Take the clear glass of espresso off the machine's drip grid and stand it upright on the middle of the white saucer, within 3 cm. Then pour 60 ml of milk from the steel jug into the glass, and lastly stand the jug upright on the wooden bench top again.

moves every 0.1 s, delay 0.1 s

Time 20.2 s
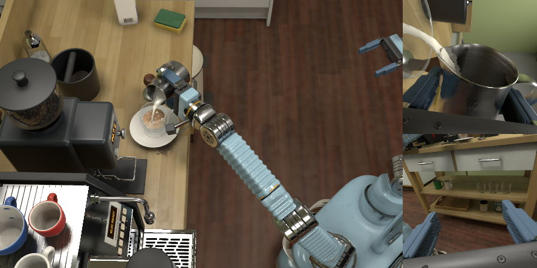C559 R635819507408519465463495593094e715809452 L465773455430500572508401509086e558806361

hold
hold
L501497499
L502499500497500502500
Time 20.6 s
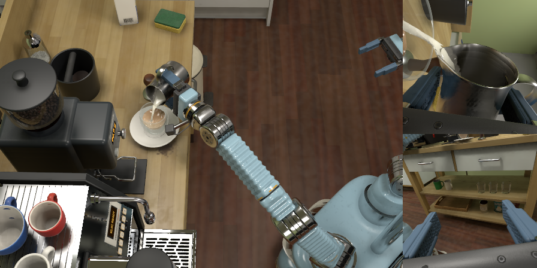C559 R635819507408519465463495593094e715809452 L465774454430500572508401507086e558806361

L503500502493500504500
L504501505490500506500
L504500506488500508500
L504498505487500508500
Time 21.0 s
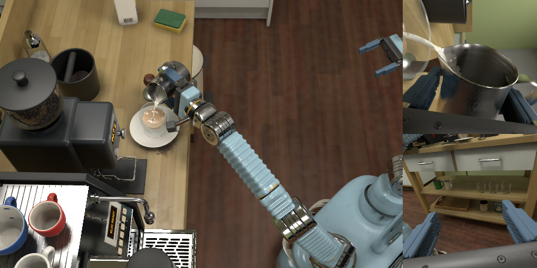C559 R635819507408519465463495593094e715809452 L466774456430503572514402518086e557806362

L504496504487500508500
L504500504487500508500
L504505504487500509500
L504505503489500507500
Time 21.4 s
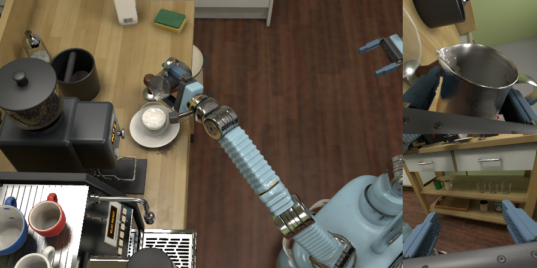C559 R635819507408519465463495593094e715809452 L467775458430508571525410535086e556807364

L503504502492500505500
L501501501496500502500
hold
hold
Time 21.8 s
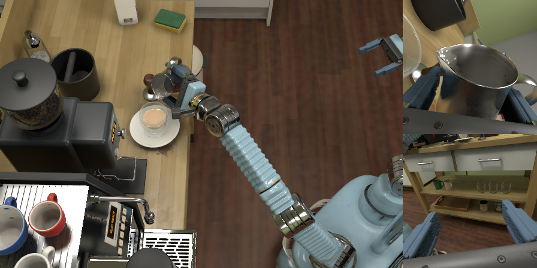C559 R635819507408519465463495593094e715809452 L468777459429511570530415544086e557807365

hold
hold
L501499500498500502500
L502499501496500503500
